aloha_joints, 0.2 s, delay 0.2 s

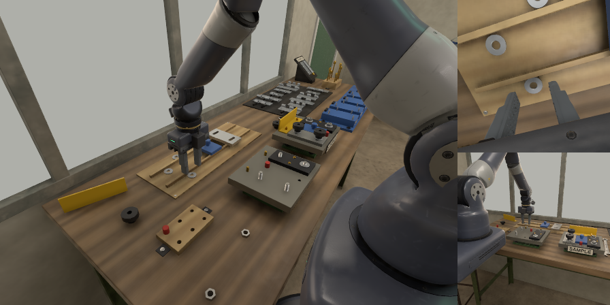R joints 4 57 80 0 43 -4, 555 -37 38, 0 0 -100, -2 -100 0, 41. Torso joints 535. Base. Camera 157 352 438, 48 -69 -54, -81 -58 2
[0.077, 0.992, 1.400, 0.006, 0.749, -0.064, 0.38, 0.535, 0.000, 0.000, 0.000]

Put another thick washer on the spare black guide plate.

[0.077, 1.026, 1.393, 0.006, 0.723, -0.064, 0.38, 0.535, 0.000, 0.000, 0.000]
